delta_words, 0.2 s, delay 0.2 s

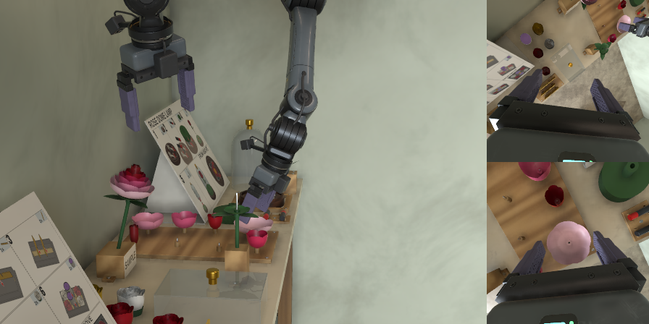R 23 490 1655, -37 91 18, 43 0 90, 94. L -136 183 1190, 4 95 32, 80 -23 56, 94. Base. Camera 565, 0 22 98, 100 0 0

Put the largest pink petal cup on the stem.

R down 7 L right 0 B500500500
